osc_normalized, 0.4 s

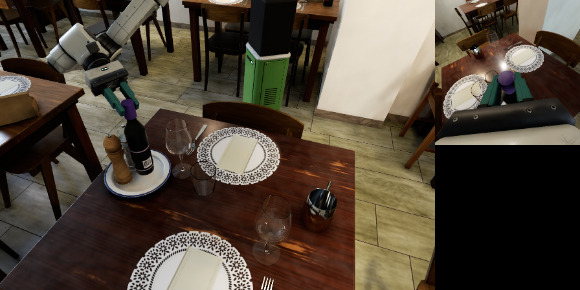R 531 551 293, -43 75 -51, 87 50 0, 31. Camera 449 1183 694, -18 -72 -67, -97 24 -1

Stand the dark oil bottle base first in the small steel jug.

[-0.220, 0.391, 0.312, 0.004, -0.005, -0.043, 1.00]
